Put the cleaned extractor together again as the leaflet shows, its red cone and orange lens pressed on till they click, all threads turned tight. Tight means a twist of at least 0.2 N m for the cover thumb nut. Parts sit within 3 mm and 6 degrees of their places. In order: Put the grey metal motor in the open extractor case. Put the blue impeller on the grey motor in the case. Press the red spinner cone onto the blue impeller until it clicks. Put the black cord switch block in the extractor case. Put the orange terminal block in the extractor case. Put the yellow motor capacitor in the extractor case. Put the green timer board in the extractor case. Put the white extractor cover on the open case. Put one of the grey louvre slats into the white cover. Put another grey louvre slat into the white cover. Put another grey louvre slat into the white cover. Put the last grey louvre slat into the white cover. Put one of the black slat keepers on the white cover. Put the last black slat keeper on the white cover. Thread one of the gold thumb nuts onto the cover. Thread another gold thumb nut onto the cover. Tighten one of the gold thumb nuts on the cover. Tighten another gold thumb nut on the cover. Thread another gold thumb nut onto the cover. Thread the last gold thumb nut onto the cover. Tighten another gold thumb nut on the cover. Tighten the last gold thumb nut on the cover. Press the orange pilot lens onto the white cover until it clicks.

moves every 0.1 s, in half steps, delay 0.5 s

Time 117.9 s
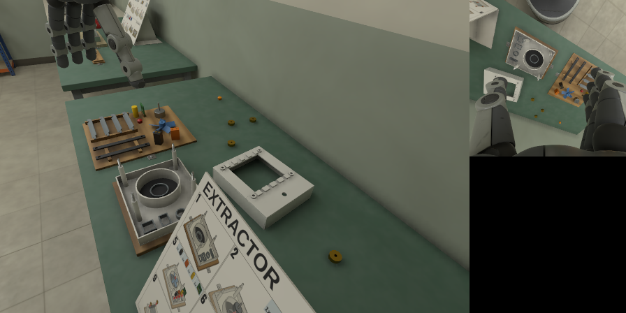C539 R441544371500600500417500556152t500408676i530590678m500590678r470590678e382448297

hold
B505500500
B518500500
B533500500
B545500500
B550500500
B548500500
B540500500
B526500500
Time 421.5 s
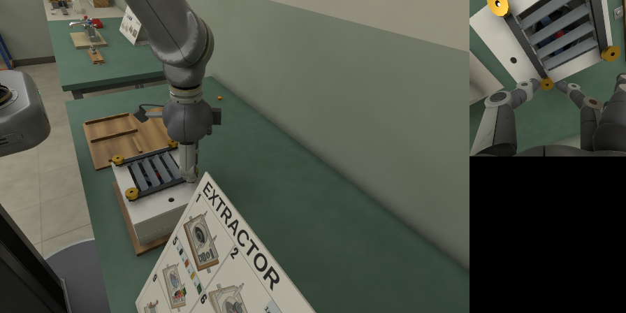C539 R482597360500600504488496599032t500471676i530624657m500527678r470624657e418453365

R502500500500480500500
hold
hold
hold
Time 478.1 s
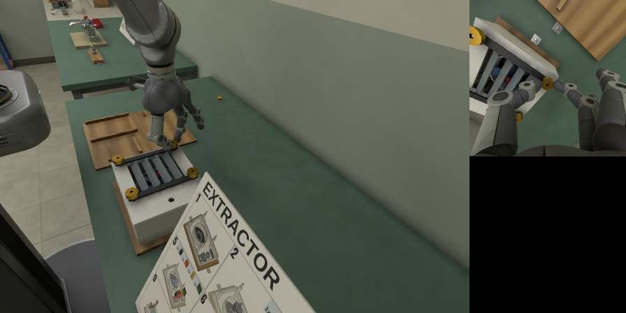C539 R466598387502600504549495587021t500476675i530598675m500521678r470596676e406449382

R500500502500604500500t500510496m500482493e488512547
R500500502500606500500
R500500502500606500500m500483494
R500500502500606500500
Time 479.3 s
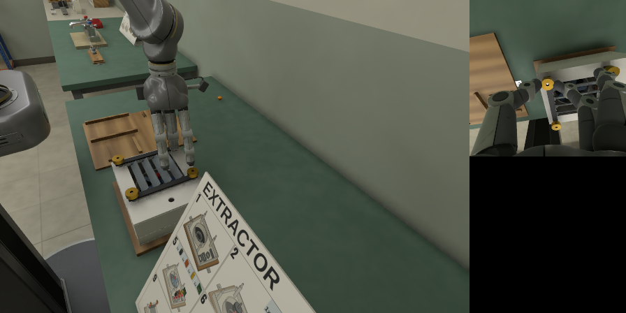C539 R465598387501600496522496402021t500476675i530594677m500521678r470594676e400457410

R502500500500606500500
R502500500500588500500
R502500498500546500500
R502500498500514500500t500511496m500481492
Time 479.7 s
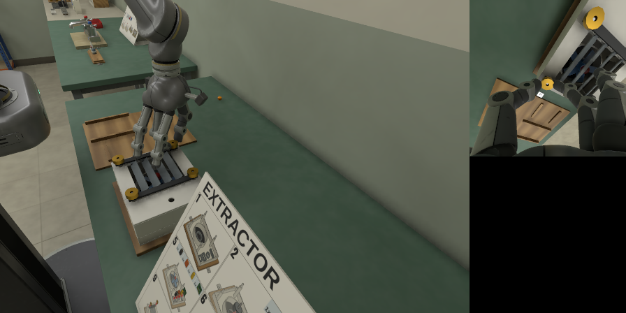C539 R465598387497600496443495418021t500476675i530594677m500521678r470594676e399467426

hold
hold
R500498500500490500500t500507498m500488496
R500496500500478500500t500501500m500498500
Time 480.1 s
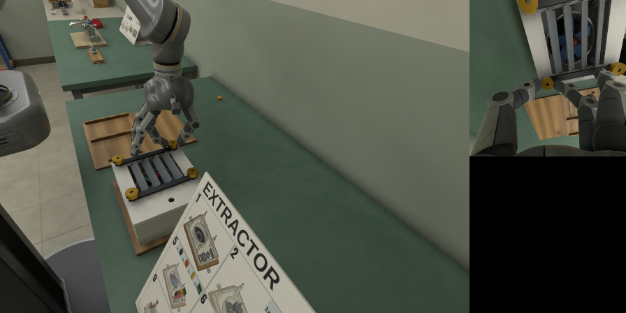C539 R465598388496600499404495471021t500476675i530594677m500521678r470594676e399479438

R500498498500450500500t500499500m500501500
R500498500500422500500t500497500m500502500
R500500500500410500500t500496500m500503500
R500500500500410500500t500496500
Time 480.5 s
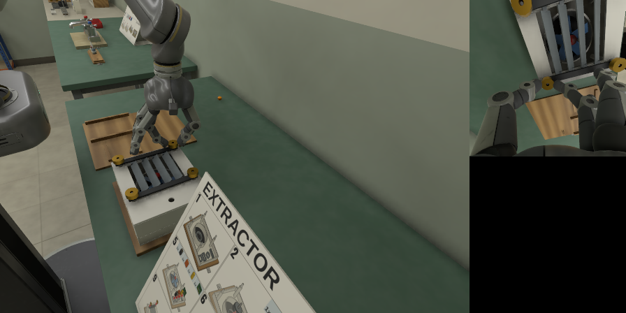C539 R466598388495600499403495477021t500477675i530594677m500521678r470594676e400480439

R500500500500410500500t500499500m500502500
R498500500500410500500t500499500i500511494m500503499r500511494
R498500500500412500500i500517491m500502499r500520489
R498500500498412500500t500499500i500519489r500520489
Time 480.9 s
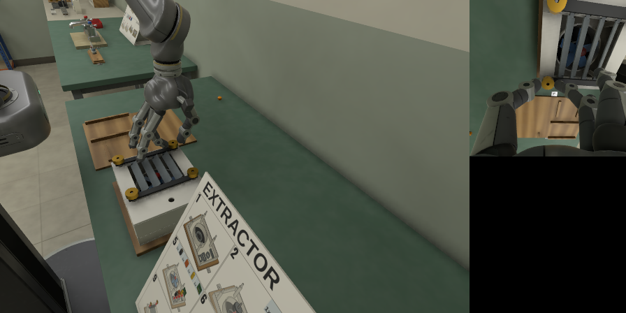C539 R466598388496600497422495437025t500475675i530594677m500523679r470594676e399474434

R500504500494412499500i500516489r500515490
R500506502494418497500i500513490r500512491
R498504502496450500500i500511491r500509492
R498500500498484500500r500507494
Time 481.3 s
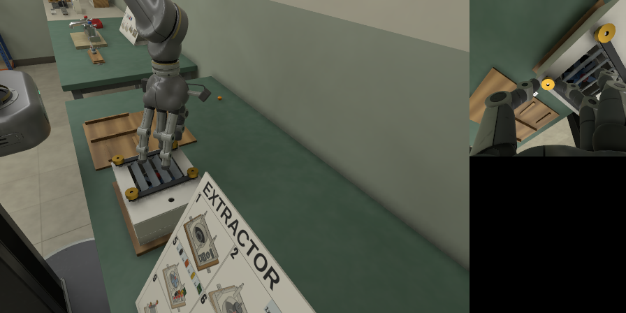C539 R466598388499600496481495402030t500472675i530599674m500526678r470599674e399464423

hold
hold
Rt500503500m500496500r500501499
Rt500504500m500495500
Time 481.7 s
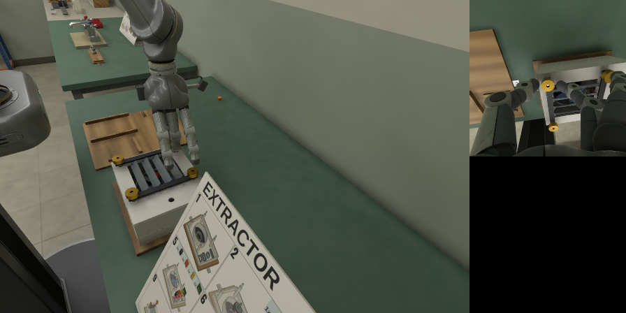C539 R466599388503600493542492410032t500472675i530619662m500527678r470619661e399458412

hold
Rt500504500m500495500
Rt500504501m500501500
Rm500501500
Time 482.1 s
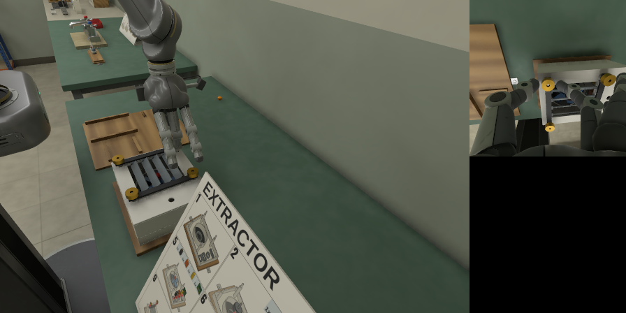C539 R465599388504600492544491411032t500472675i530624657m500527678r470624657e399457412

Rt500506498i500498502m500489496r500499502
Rt500513495i500493506m500476491r500496504
R500500498500506500500t500519491m500467485r500493506
R500500498500538500500i500492506m500469486r500493506
R502500500500572500500t500520491i500492506m500469486r500492506
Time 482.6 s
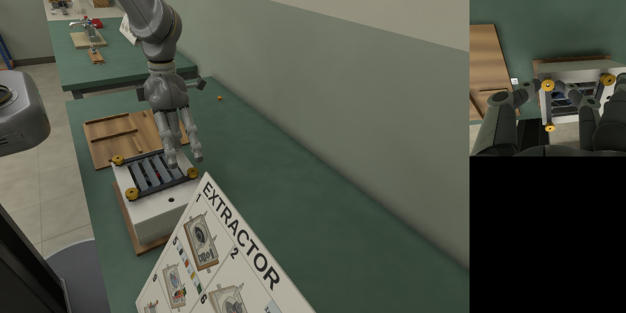C539 R465599388504600492544492410024t500476676i530624657m500523678r470624657e399457412

R502500500500588500500i500492506r500492506
R502500500500592500500t500520492i500492505r500492506
R502500500500592500500i500492505r500492505
R502500500500584500500i500492505r500492505
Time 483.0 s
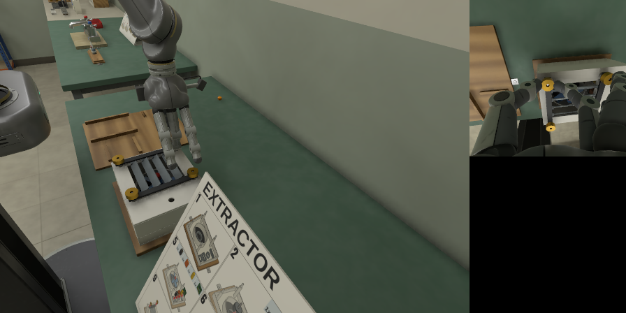C539 R465599388503600492542492410020t500478676i530619662m500521678r470621660e399457412

R500500500500552500500i500492505r500492505
Ri500493504r500492505
hold
hold
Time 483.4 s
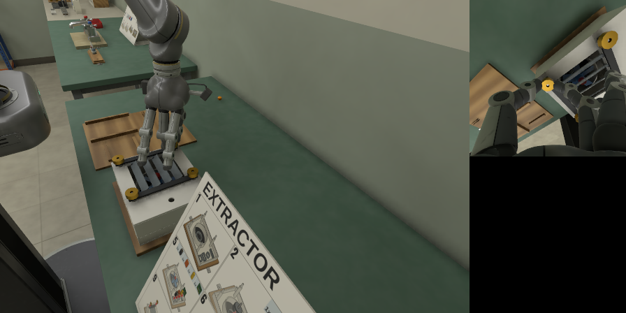C539 R466599388498600492473492404020t500478675i530609669m500521677r470611668e399465423

hold
R500500500500524500500i500498501
R500500500500546500500
R500500500500552502500
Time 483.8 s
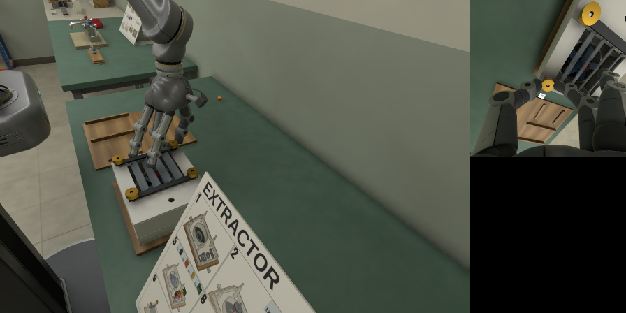C539 R466599388495600493445492417020t500478675i530601674m500521678r470603673e399471430

R500500500500548502500
R498500502500530500500
hold
R498500504500502500500
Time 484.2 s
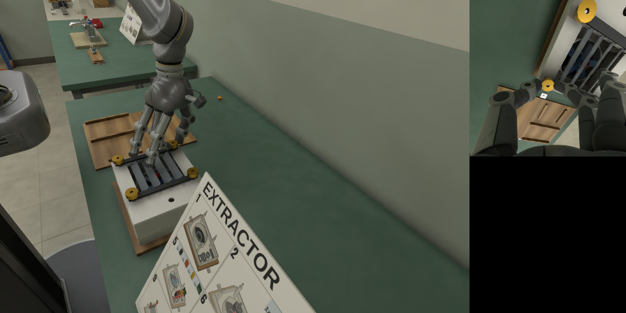C539 R466599388495600494436492423020t500478675i530598675m500521678r470599675e400472431

hold
hold
Rt500510497m500483494
R498498504t500501500m500499500
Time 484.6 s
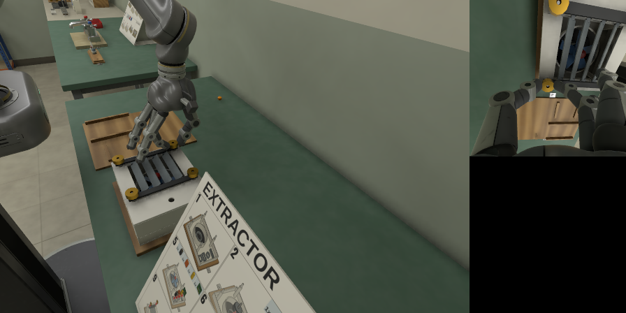C539 R466599387493600495418491443020t500478675i530598676m500521678r470599675e401476435

R498496504t500498500m500501500
R498494502t500497500m500502500
R500480502t500497499m500503499
R500470500t500496500i500508496m500504500r500507496
R500478500t500496500i500516491m500504500r500514491
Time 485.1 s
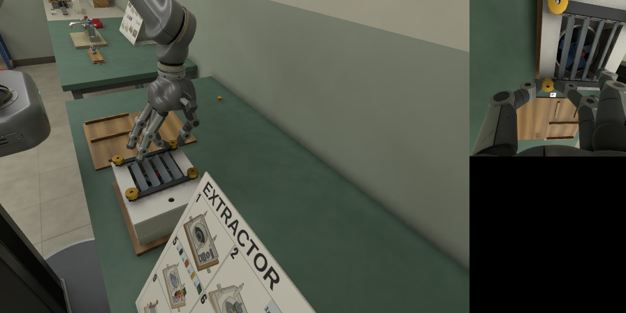C539 R466599387493600495418491444020t500478675i530598676m500521678r470599675e401477435

R500492498i500520487r500519487
Ri500516488r500517487
Ri500510492r500512490
Rt500498500i500505496m500501500r500507494
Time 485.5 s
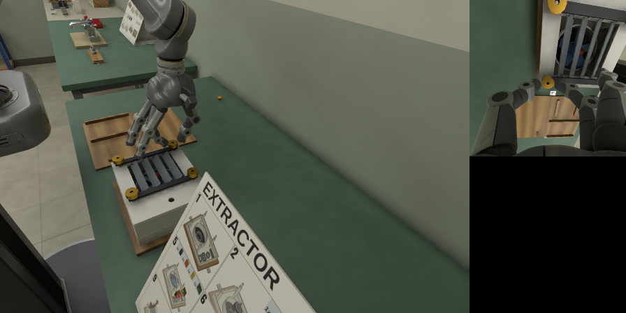C539 R466596388493600495418491444026t500474675i530598676m500524678r470599675e399476435

Rt500490504i500505496m500509503r500504497
Rt500470507i500504496m500529506
Rt500450504i500505496m500547503r500501499
Rt500446498i500505496m500548498
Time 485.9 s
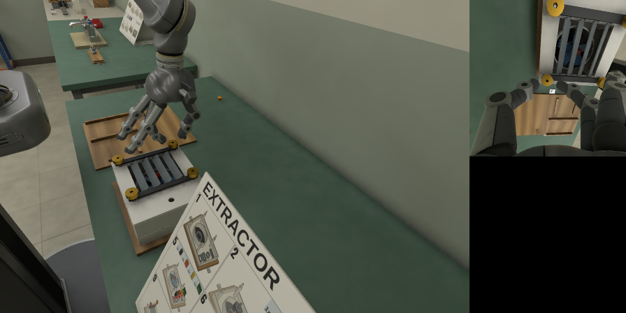C539 R466594387493600495418491444033t500471676i530615665m500527678r470618662e398474434

Rt500460494i500508493m500538494
Rt500479494i500505496
Rt500490496r500501500
hold
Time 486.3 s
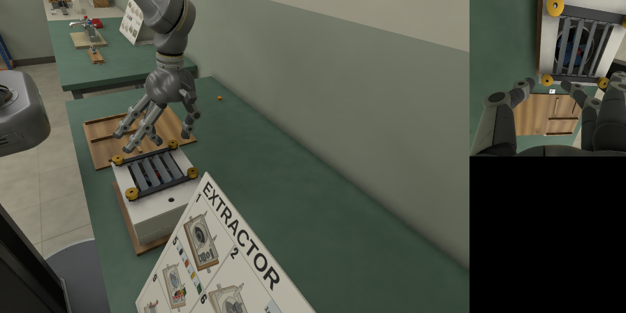C539 R466594387493600495418491444065t500456681i530619662m500544683r470624657e398474434

R500498502500498500500t500501499m500496500
R502488514500486500500t500511499m500488500
R507480529500472500500
R510490552500446500500t500510499m500490499
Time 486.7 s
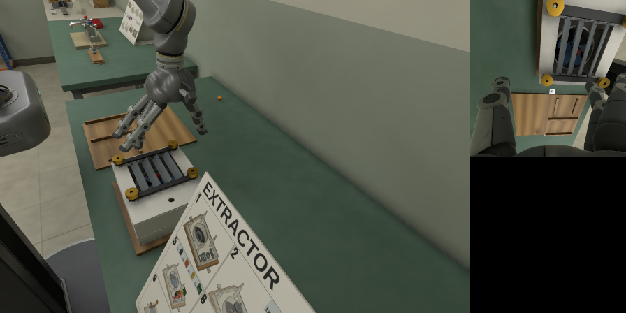C539 R466594387493600495418491444152t500412678i530624657m500587679r470624657e398474434

R514506572502424498500t500508499m500490499
R518512583502414498500t500507500m500489500
R518512583502414500500t500507500m500488500
R516514584502412500500t500507500m500488500
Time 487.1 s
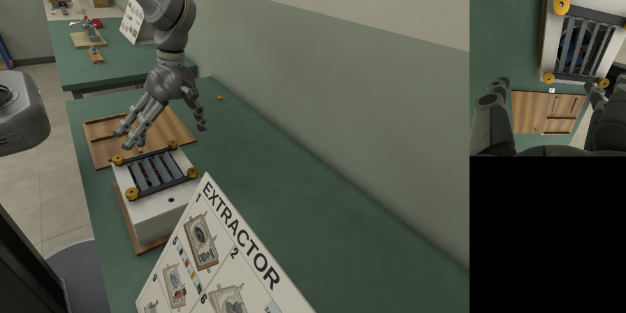C539 R466593389493600495420491440149t500412677i530625657m500585679r470625657e397473434

R516514584504412498500t500507500m500488500
R516512582504414498500t500508500m500488500
R518512583504414500500t500508499m500488500
R518514583502412500500t500509500m500488497
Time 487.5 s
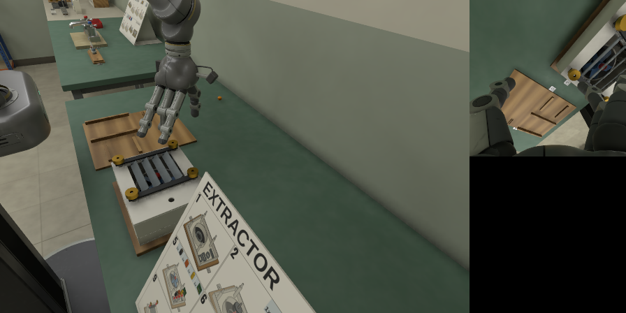C539 R469593403497600493461492408124t500424676i530625657m500571678r470625657e392469431

R518514583502412500500t500509500m500488492
R516514582504414500500t500510500m500488487
R519514581504414500500t500510500m500488485
R519514581502414500500t500510500m500489490e532516506
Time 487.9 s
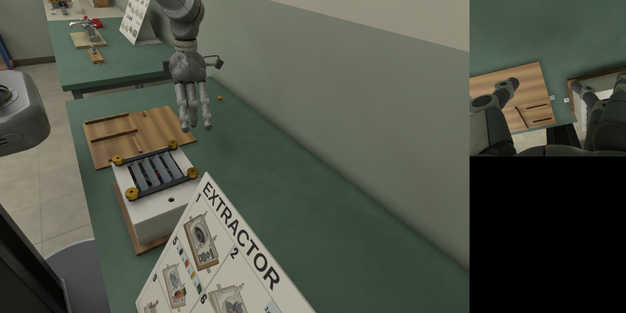C539 R473596424502600494535494407099t500432676i530625657m500555678r470625657e394467428

R518514583502414502500t500510497m500490495e533520508
R516514584502412502500t500512490m500491498e538524506
R518514583502412502500t500512486m500494499e539526507
R519514581502414502500t500511484m500494499e541530507
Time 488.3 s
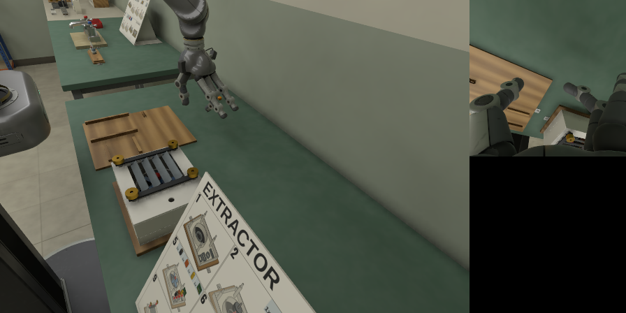C539 R477599440504600497582495443077t500441676i530625657m500541671r470625657e399468427

R518514583502414502500t500511489m500495500e541536509
R520514583502412500500t500508494
R518514583500412500500t500507499
R518514583500412500500t500505501
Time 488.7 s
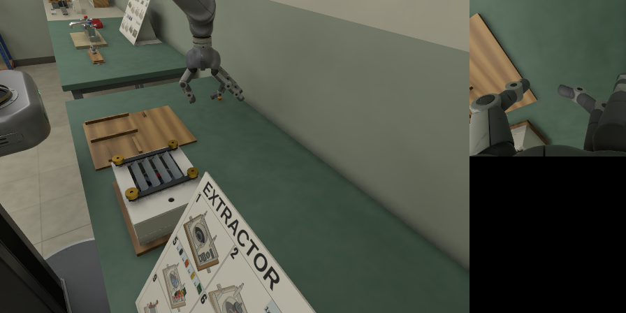C539 R481603461503600500599497516048t500456671i530625657m500527660r470625657e407472428

R518514583500412500500t500505501
R518514583500414500500t500502500m500499499
R518516583500414500500t500504499i500497503m500495498r500498502
R517522579500420500500t500501500i500500499m500499500r500499500
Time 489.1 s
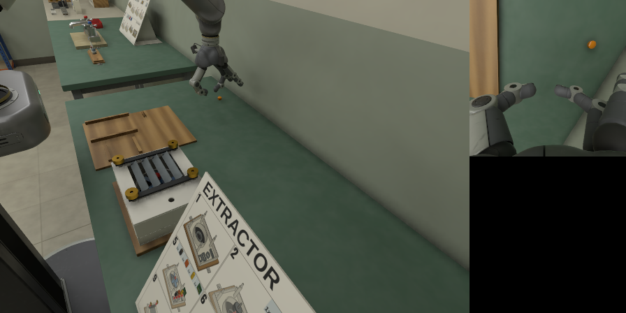C539 R486605480501600501567498574030t500468657i530625657m500521660r470625657e416481431

R514528566500430500500t500503499i500498502m500496499r500499501
R509532539502456498500t500503500i500501499m500503501r500501499
R504534515502484498500i500504496r500504496
R500526502i500503497m500503501r500503497
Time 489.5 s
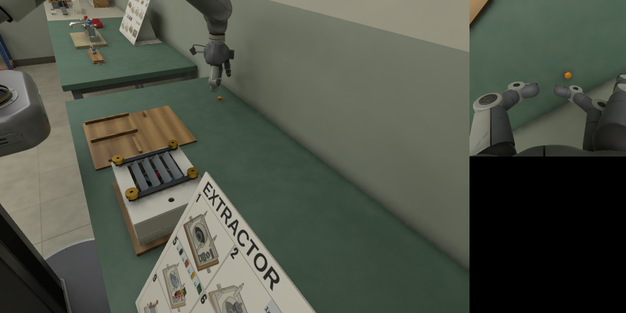C539 R489609498500600500506500600025t500472658i530625657m500521660r470625657e425494435

R500514502i500503497
R502506500r500504497
R500502500i500504496
R500502500r500502498
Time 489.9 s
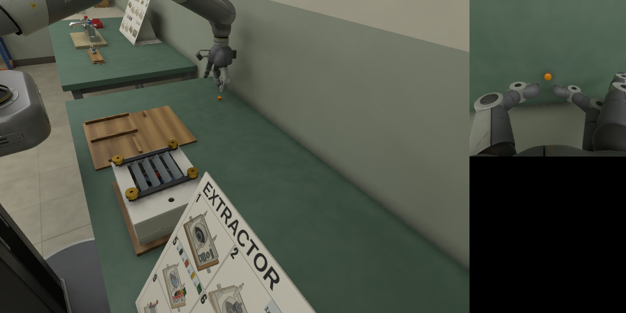C539 R492615510500600500463500593020t500475657i530622659m500519659r470622659e431512440

hold
hold
hold
R498514498
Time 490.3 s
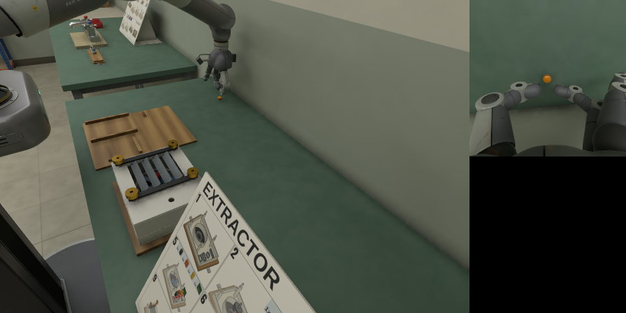C539 R492618510500600500463500593021t500476658i530622660m500521660r470623658e431515440

R498528498
R498536498
R500530500
R498518500
R500506500
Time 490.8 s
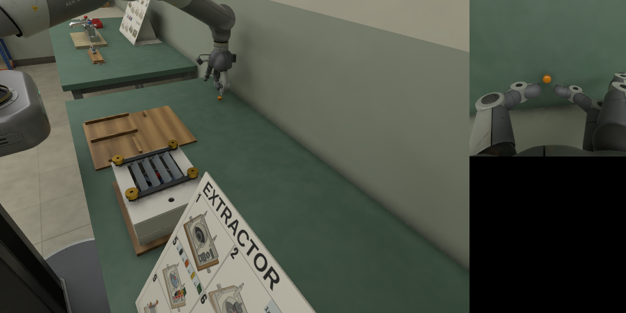C539 R492618510500600500463500593021t500476658i530622660m500521660r470625657e431515440

hold
hold
Rt500505500i500503497m500495500
hold
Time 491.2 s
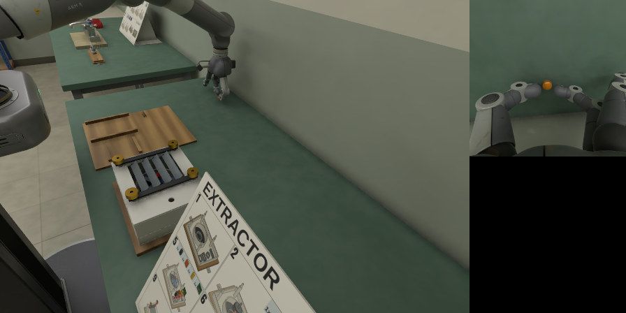C539 R492625510500600500463500593021t500476658i530622660m500521660r470625657e432518441

Rm500495500
Rt500504500m500495500
Rm500495500
Rt500498500m500499500
Rt500500499i500502498m500497498r500497502
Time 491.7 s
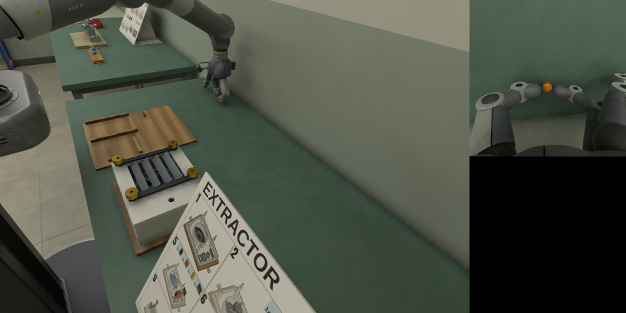C539 R492626510500600500463500593021t500476658i530622660m500521660r470625657e432519441

Rt500501498i500498501m500497497r500493506
R500490498t500503499i500496503m500496498r500493506
R500472498i500497503r500492506
R496460479500506500500i500499500r500492506
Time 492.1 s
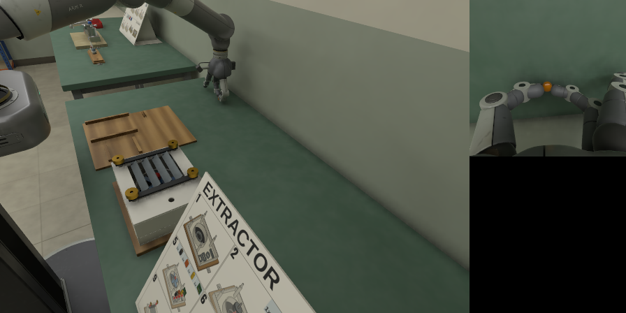C539 R492626510500600500463500593011t500481658i530621660m500515660r470625657e432518441

R492462445500514500500i500501499r500492506
R492468416500522500500i500499500r500492505e486402468
R490474400500526500500i500494504e484406462
R488478396500528502500e485414458
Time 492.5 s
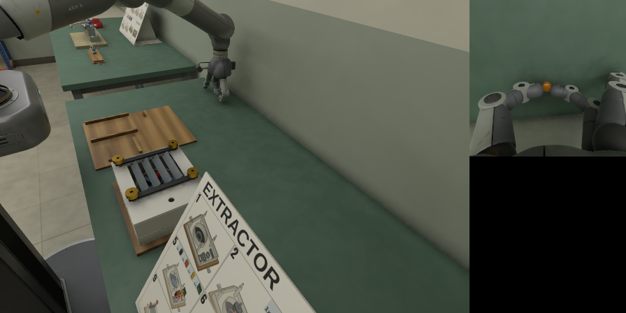C539 R492626510500600500463500593011t500480658i530617663m500514659r470621660e432518441

R488480394500528502500i500494504r500498501e487424456
R488480394498528502500
R487480392498530502500
R488480394498528502500i500498501
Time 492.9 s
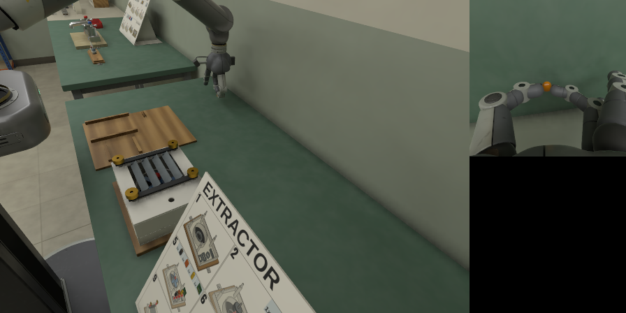C539 R491617499501600500473500596010t500481658i530614666m500514660r470610668e430502436

R488480394498528502500
R488480394498528502500
R488480394498528500500
R488480394498528500500
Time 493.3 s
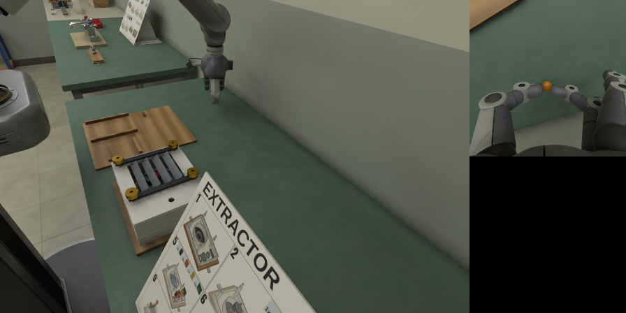C539 R488613476500600501494499600010t500481658i530608670m500514660r470606670e426484426

R488480394500528502500
R488480394500530502500
R488480394498528502500
R488480396498528502500
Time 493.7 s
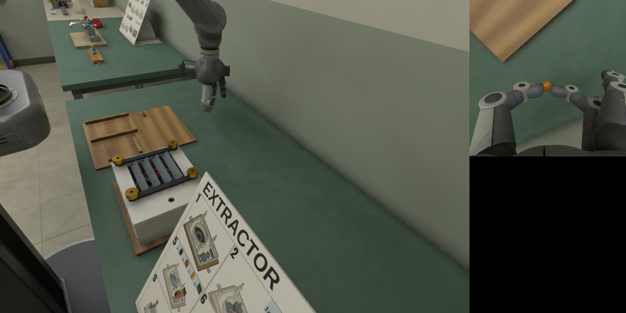C539 R485608452500600501516499599010t500481658i530605671m500514660r470606670e423471415

R488482394498528502500
R488482394498528502500
R488480394500528500500
R488480394500528500500
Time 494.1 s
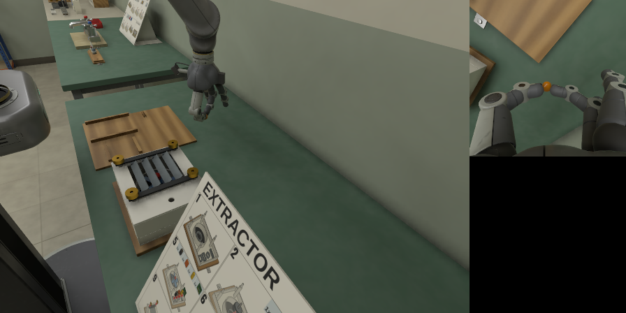C539 R483604429501600501538499593010t500481658i530605671m500514660r470606670e420462404

R488480394498528502500
R490480394498530502500
R488482394498530502500e487488470
R488480394500528500500e487490472
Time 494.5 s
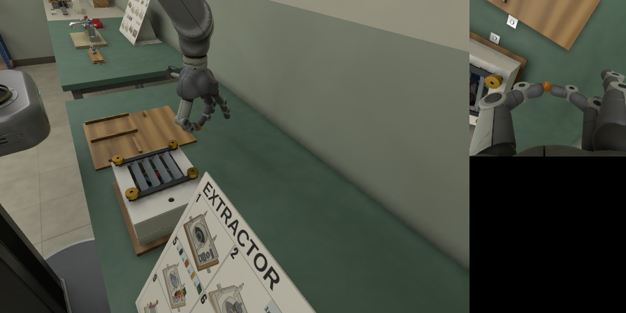C539 R480600405500600500556500583010t500481658i530605671m500514660r470606670e416456394

R488480396500528500500e489492471
R488482394498528502500
R488488396498528502500
R491504408498524500500
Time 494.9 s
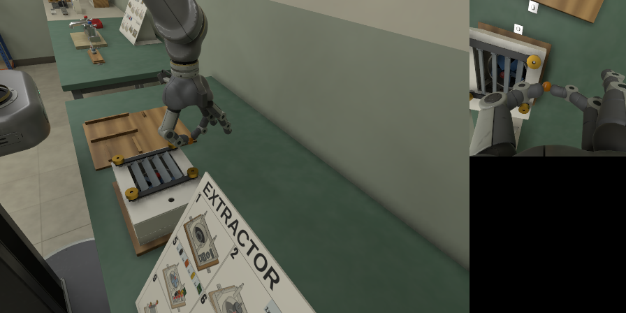C539 R478596385500600501571499570010t500481658i530605671m500514660r470606670e412452384

R492534431498518500500
R495552457498512502500
R500552482
R500538496
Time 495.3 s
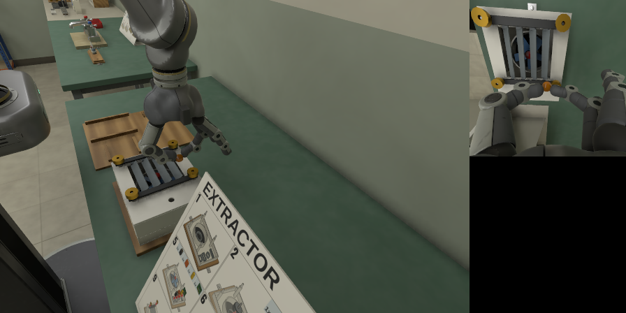C539 R475591361500600501585499553010t500481658i530605671m500514660r470606670e410450377

R498522500500500498500
R498510500
R500504500
hold
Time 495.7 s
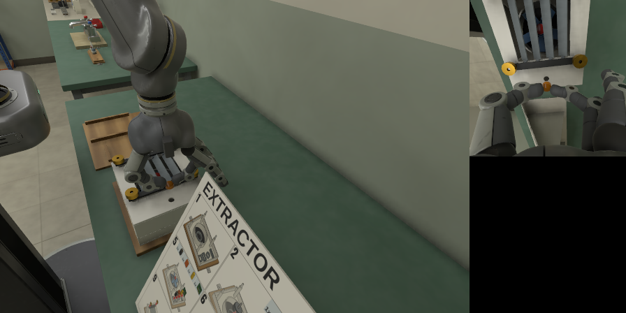C539 R473597343500600501593500537010t500481658i530605671m500514660r470606670e417453373

hold
hold
R500500500
hold
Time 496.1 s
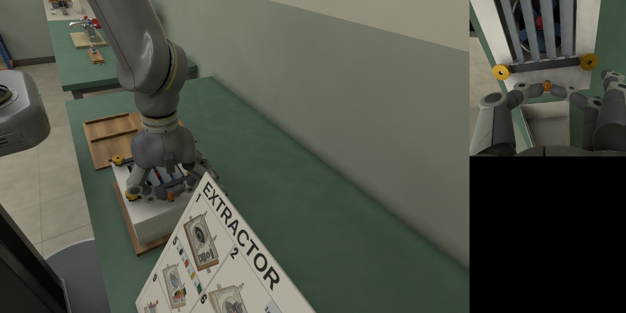C539 R473603342500600500593500537010t500481658i530605671m500514660r470606670e422455373

hold
hold
Rt500503498m500497500
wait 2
Rt500504498m500496498
hold
R500500502498500502500
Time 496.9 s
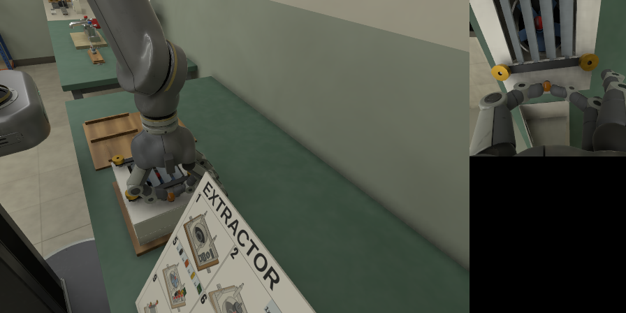C539 R473603342500600500593500537010t500481658i530605671m500514660r470606670e422455373

R500500502496500504500
hold
R500504500
R500508500
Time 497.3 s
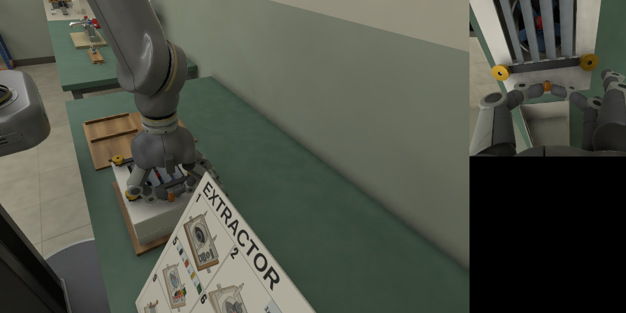C539 R473603342500600500593500537010t500481658i530605671m500515661r470606670e422455373

R500508500
R500504500
hold
hold
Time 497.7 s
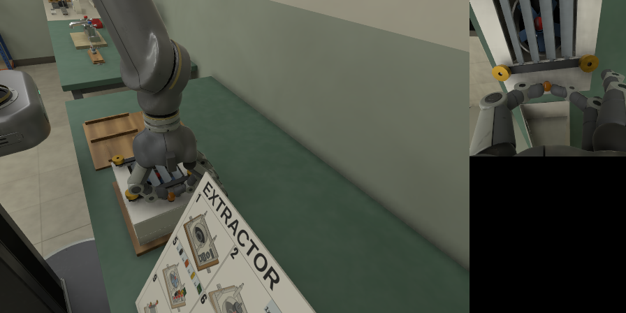C539 R473603343499600499593502537010t500482658i530605671m500515661r470606670e422456374

R500508500
R500512500
R500516500
R500518500
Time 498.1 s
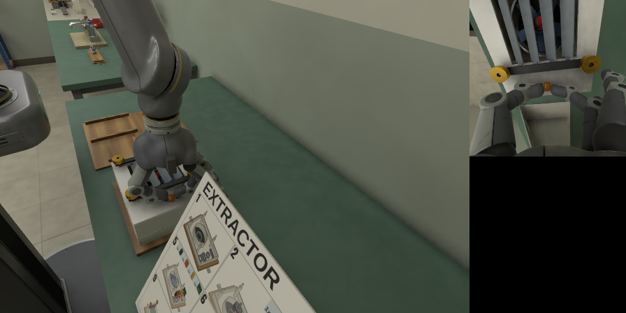C539 R473604343499600499593502537010t500481658i530605671m500515661r470606670e423456374

R500518500t500503500m500494499
hold
R500512500
R500506500
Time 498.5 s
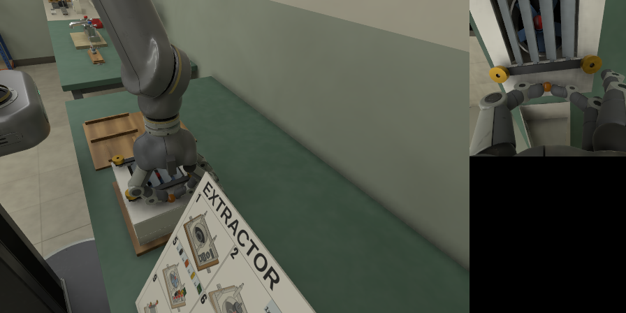C539 R473605342499600499593502537010t500481657i530605671m500515660r470606670e424456374

R500500500
R500494500
R500494500
R500496500
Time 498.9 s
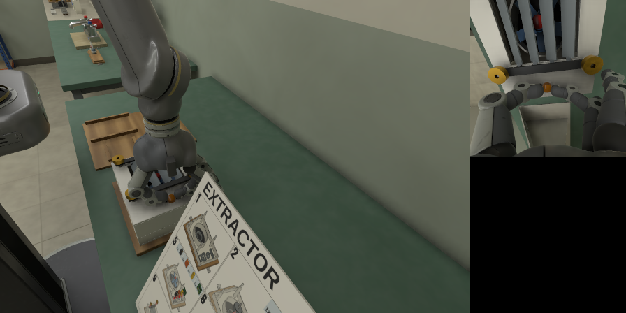C539 R473605342499600498593502537011t500481656i530605671m500515659r470606670e424457374

hold
hold
hold
hold
